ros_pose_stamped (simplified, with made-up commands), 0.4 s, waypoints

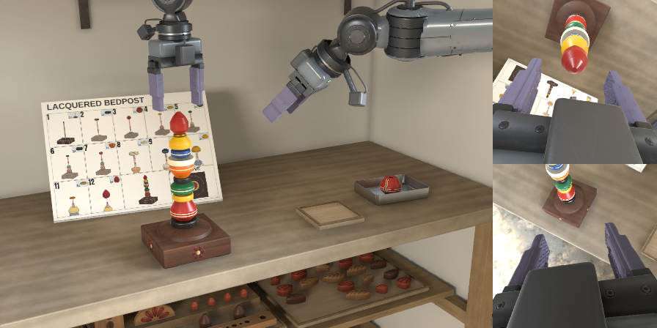R 389 -28 321, 57 42 -71, 59 -81 -1, 72. L 543 122 323, 1 0 -100, -21 98 0, 80. Base. Camera -583 509 566, 86 -41 -30, -43 -90 -2
right_pose: {position: {x: 0.3887, y: -0.0277, z: 0.3212}, orientation: {x: -0.879, y: -0.287, z: -0.361, w: 0.121}}
right_gripper: {position: 0.0717}
left_pose: {position: {x: 0.5431, y: 0.1223, z: 0.3228}, orientation: {x: -0.106, y: 0.994, z: 0.000, w: 0.003}}
left_gripper: {position: 0.0799}
base: {forward: 0.0000, left: 0.0000, turn_left: 0.000}

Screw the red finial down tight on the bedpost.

right_pose: {position: {x: 0.3836, y: -0.0306, z: 0.3215}, orientation: {x: -0.879, y: -0.287, z: -0.362, w: 0.121}}
left_pose: {position: {x: 0.5199, y: 0.1687, z: 0.3377}, orientation: {x: -0.411, y: 0.910, z: -0.029, w: 0.030}}
base: {forward: 0.0001, left: -0.0002, turn_left: 0.000}
